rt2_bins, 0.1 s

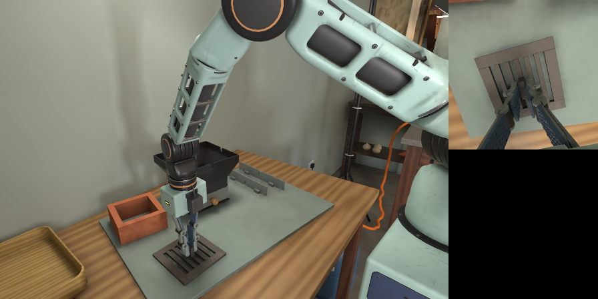R 498 190 46, 1 -1 -100, 3 -100 1, 11. Camera 20 502 528, 68 -64 -36, -69 -73 -2

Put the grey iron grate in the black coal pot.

0 128 128 138 128 128 128 254
